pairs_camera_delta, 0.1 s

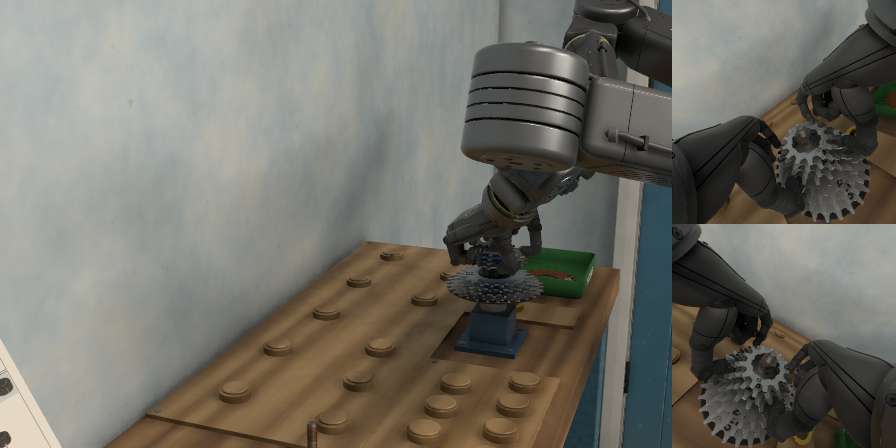R 222 43 1239, -11 99 7, -90 -13 42, 27, tips 10 13 90, 13 69 92, 5 37 57, -8 35 51, -18 33 46. L 188 58 1188, 17 85 50, 79 19 -59, 27, tips 13 -12 91, 13 -67 92, 5 -37 63, -8 -34 55, -18 -33 50. Base. Camera 498, -1 -96 -28

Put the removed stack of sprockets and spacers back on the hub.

R: position x=-1 y=+2 z=-1 rotation rx=-0.1 ry=-0.3 rz=+0.0 grip=-15 thumb thumb_x=+3 thumb_y=+5 thumb_z=-1 index index_x=+1 index_y=-7 index_z=-2 middle middle_x=+0 middle_y=+0 middle_z=+0 ring ring_x=+0 ring_y=+0 ring_z=-1 little little_x=+0 little_y=+0 little_z=+0 | L: position x=+1 y=+2 z=+2 rotation rx=+0.0 ry=+0.3 rz=+0.2 grip=-3 thumb thumb_x=+1 thumb_y=-1 thumb_z=+0 index index_x=+1 index_y=+4 index_z=+0 middle middle_x=-1 middle_y=+0 middle_z=+0 ring ring_x=+0 ring_y=+0 ring_z=+1 little little_x=+1 little_y=+1 little_z=-1 | base forward=+0 left=+0 turn_left=+0.0
